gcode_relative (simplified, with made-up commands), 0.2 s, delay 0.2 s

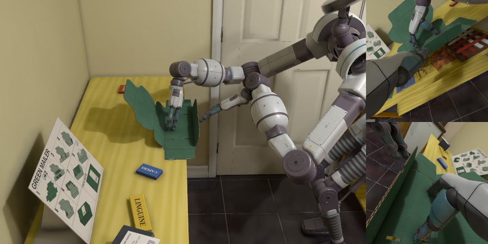R 869 -48 820, 15 0 -99, 17 98 2, 119, tips 22 -15 151, 30 126 155, 7 130 155. L 607 20 840, 0 0 -100, -100 -1 0, 37, tips 73 -128 92, 37 -177 119, 7 -193 121. Base. Camera 835 1729 1902, 0 -85 -52, -100 1 -1

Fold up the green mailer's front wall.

T1 G91 G1 X1.7 Y-0.3 Z1.1 A0.0 B0.0 C-0.8 S104.2
T1 M100 (thumb) -0.7 1.3 0.0
T1 M100 (index) 0.1 -1.6 1.1
T2 G91 G1 X22.6 Y21.4 Z14.2 A-3.6 B-0.1 C-0.5 S35.5
T2 M100 (middle) 0.2 0.6 0.9
